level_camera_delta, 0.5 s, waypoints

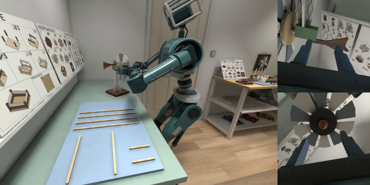R -66 191 1280, -67 -7 -74, 67 -48 -57, 70. L -168 183 1047, -73 0 68, -68 -5 -73, 51. Base. Camera 1209, 1 34 94, 100 -4 0

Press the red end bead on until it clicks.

done
